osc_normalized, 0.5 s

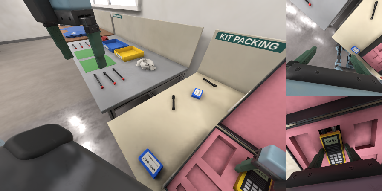R 359 -238 72, 0 0 -100, -47 -88 0, 66. L 366 276 321, 0 0 -100, 0 -100 0, 110. Base. Head 25 44. Camera 210 34 424, 65 30 -70, 42 -91 0

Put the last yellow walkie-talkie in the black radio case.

[-0.026, -0.020, 0.275, -0.017, 0.006, 0.000, -0.12, 0.000, 0.000, 0.000, 0.000, 0.000, 0.000, -1.00, 0.000, 0.000, 0.000, 0.000, 0.000]
